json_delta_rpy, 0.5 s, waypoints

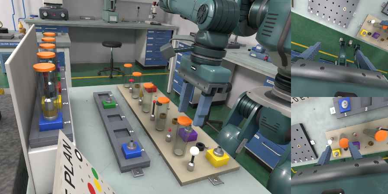R 483 18 992, 9 -1 -100, -15 -99 0, 52. L 370 250 1159, 0 0 -100, 0 -100 0, 110. Base. Camera 794 304 1213, -49 -76 -42, -86 51 8

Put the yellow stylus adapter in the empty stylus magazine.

{"right": {"position": {"x": -77.4, "y": 45.9, "z": -56.0}, "rotation": {"roll": 0.6, "pitch": 4.6, "yaw": 0.0}}, "left": {"position": {"x": 0.0, "y": 0.1, "z": 0.2}}, "base": {"forward": -0.4, "left": 0.0, "turn_left": 0.0}}
